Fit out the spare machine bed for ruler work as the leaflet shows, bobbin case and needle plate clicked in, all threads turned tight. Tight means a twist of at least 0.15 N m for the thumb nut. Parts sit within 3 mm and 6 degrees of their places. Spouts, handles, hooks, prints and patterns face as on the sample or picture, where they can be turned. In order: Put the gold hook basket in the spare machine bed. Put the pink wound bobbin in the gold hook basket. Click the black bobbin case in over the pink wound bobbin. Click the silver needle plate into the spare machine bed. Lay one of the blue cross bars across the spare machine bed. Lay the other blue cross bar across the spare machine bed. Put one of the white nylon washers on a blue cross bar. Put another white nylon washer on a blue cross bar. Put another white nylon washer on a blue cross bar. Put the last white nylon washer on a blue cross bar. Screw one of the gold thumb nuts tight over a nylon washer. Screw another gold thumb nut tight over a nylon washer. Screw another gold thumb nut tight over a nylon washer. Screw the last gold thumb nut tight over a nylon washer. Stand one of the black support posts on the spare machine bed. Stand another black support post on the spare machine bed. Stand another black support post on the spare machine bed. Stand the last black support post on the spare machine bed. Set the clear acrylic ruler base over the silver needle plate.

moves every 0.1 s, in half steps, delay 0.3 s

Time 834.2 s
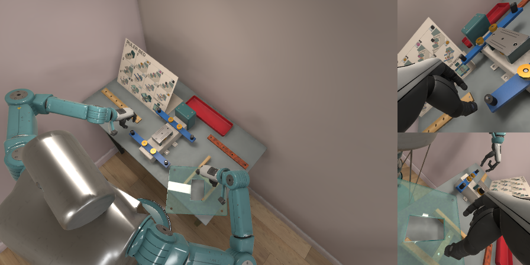C563 R527740310500600500414500551048t515503625i515590626m506543574e550709234 L432741384500600500434500425019t515477625i515430626m506457574e341687367

R491522492500442500500 L478496572
R491522495500442500500e501502544 L484496553
R491524495499442499500e506490541 L491498530
R491524492499442499500e510478539
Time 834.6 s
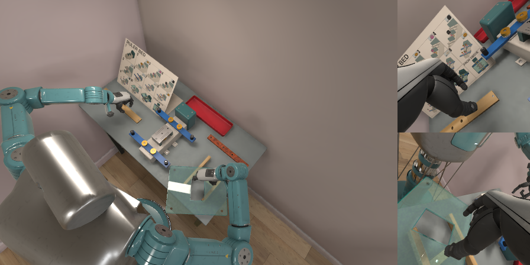C563 R525745309500600500401500511048t515503625i515590626m506543574e549712242 L426739404500600500434500425019t515477625i515430626m506457574e339684366

R491524492500442500500e513472536
R491522492500442500500e512470538
R491522492500442500500e510472539
R491522492500442500500e507472539
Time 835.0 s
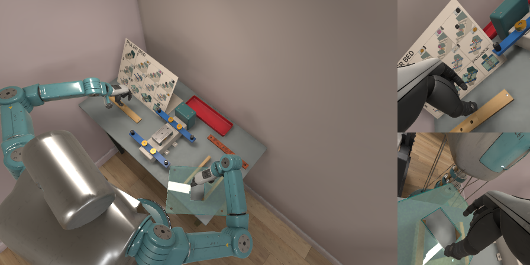C563 R523750307500600500404500473048t515503625i515590626m506543574e550710249 L424739409500600500434500425019t515477625i515430626m506457574e339684366

R491522492500446500500e506474538
R491520495500452500500e503476535
R494516495500462500500e501480528
R496512496500472500500e502482521
